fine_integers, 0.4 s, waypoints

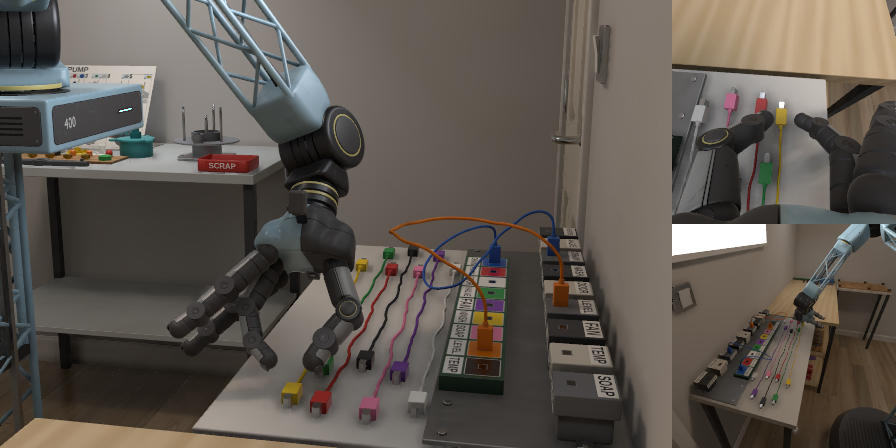R 596 -408 48, 1 -68 -73, -100 0 -1, 27, tips 0 -26 176, 30 121 160, 0 24 178, -30 125 157. Base. Camera 799 -1277 394, -17 96 -22, 98 17 0
59599,-40750,4768,17774,-17913,7180,2732,0,-2617,17583,3034,12141,15994,0,2445,17764,-3034,12464,15666,0,0,0

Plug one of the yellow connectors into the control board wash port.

58704,-41564,2537,17686,-17980,7143,2700,0,-2580,17543,3034,12494,15650,0,2454,17759,-3034,12423,15706,0,0,0
